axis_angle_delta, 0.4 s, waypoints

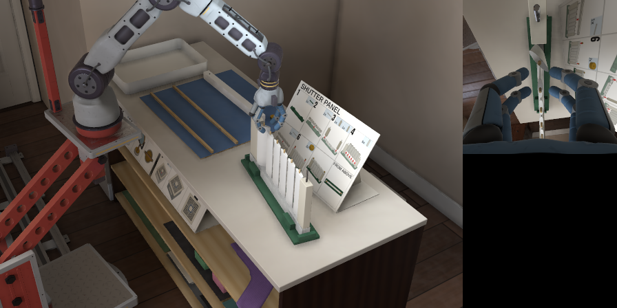R 632 -448 237, 0 0 -100, 94 -33 0, 32, tips 18 -25 146, 18 23 146, -18 23 146, -18 -24 146. Base. Camera -586 -1760 1404, 51 63 -58, 78 -63 0

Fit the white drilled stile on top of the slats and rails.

position: 1.0 2.7 -2.4; rotation: 0.86 0.51 0.08 0.1; gripper: 3.9; thumb: 0.0 -0.3 0.0; index: 0.0 0.4 0.1; middle: 0.0 0.4 0.0; ring: 0.0 -0.4 0.1
base: 0.0 0.0 0.0
